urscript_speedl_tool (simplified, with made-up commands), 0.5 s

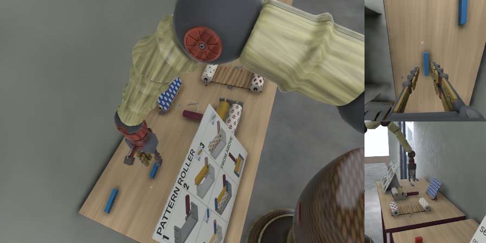R -212 770 370, 1 100 0, -95 0 32, 36. Base. Camera 839, -11 81 57, 99 13 0

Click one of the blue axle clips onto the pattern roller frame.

speedl(in_tool([0.002, 0.007, 0.008, 0.00, 0.00, 0.00]), a=5)
rq_move(186)
set_base([0.000, 0.000, 0.000])
